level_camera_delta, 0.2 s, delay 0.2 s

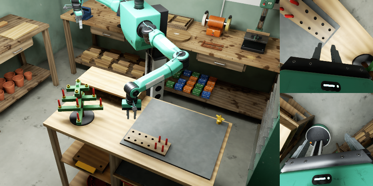R -475 951 2087, 0 100 0, -41 0 91, 110. L -24 1126 1182, -1 100 0, -100 -1 -2, 28. Base. Camera 1319, 1 62 78, 100 -2 0

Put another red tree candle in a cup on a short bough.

R500500500 L595527474500499500500 B500500500
